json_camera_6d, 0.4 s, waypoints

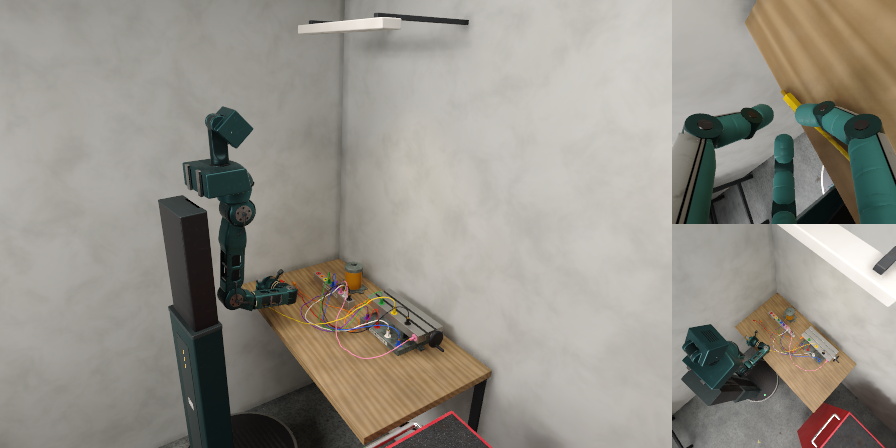R -355 326 1964, -55 38 74, 44 89 -13, 23, tips 0 -20 153, 18 10 152, -17 10 152. Base. Camera 1940, 2 -93 -37
{"arm": {"position": [-0.355, 0.326, 1.964], "rotation": [0.710, -0.255, 0.656, 0.442, 0.887, -0.133], "gripper": 0.023, "thumb": [0.000, -0.020, 0.153], "index": [0.018, 0.010, 0.152], "middle": [-0.017, 0.010, 0.152]}, "base": [0.000, 0.000, 0.000]}

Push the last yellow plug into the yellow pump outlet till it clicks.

{"arm": {"position": [-0.370, 0.339, 1.993], "rotation": [0.716, -0.251, 0.651, 0.437, 0.889, -0.139], "gripper": 0.023, "thumb": [0.000, -0.019, 0.153], "index": [0.017, 0.010, 0.152], "middle": [-0.017, 0.010, 0.152]}, "base": [0.000, 0.000, 0.000]}
